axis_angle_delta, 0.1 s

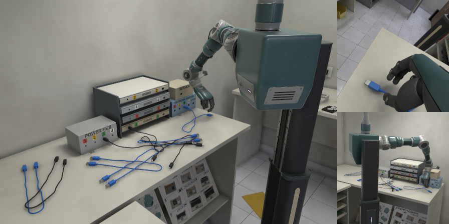R 56 -636 61, -9 -13 -99, -58 81 -5, 25, tips 15 27 124, 24 67 125, 6 66 125, -10 40 66, -22 39 59. Base. Camera 424 786 639, -9 -92 -38, -99 10 -1

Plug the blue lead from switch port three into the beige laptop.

position: -1.6 -1.0 -2.1; rotation: 0.54 -0.71 -0.45 5.6; gripper: 2.5; thumb: 0.0 -0.1 0.0; index: 0.0 0.1 0.0; middle: 0.0 0.0 0.0; ring: 0.0 0.0 0.0; little: 0.0 0.0 0.0
